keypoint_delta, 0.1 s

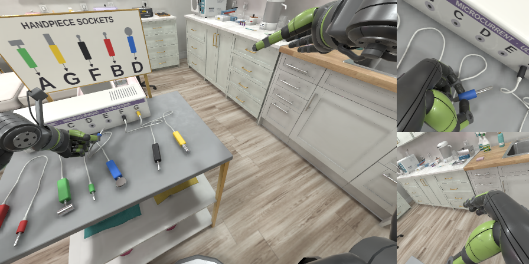R 170 90 391, -50 50 71, 79 -9 61, 96, tips 15 -12 123, 21 106 124, 4 106 125, -13 107 122, -28 104 102. L -339 395 370, 63 62 47, 77 -56 -30, 2, tips 18 -34 106, 19 -58 108, 7 -45 63, -10 -43 56, -22 -42 51. Base. Camera 1306, 0 69 72, 100 0 0

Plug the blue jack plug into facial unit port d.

R500500500 L495508503468503534474500521t501493497i501507496m500499499r500499499l501500500 B500500500
